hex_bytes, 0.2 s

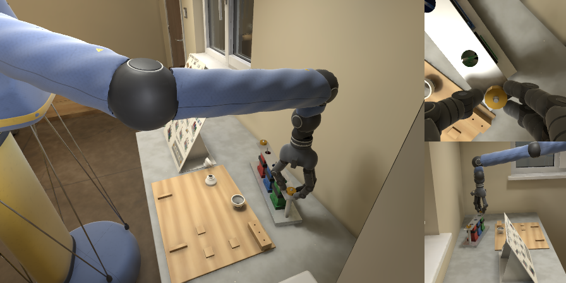R 245 574 579, -1 100 -1, 84 0 -54, 26, tips 0 -28 176, 15 20 178, -15 22 179. Base. Camera 1471, -2 54 84, 100 4 0

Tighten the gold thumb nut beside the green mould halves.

8008008007FA7FD480C4D8007EA80180084880180083E7FB800800800
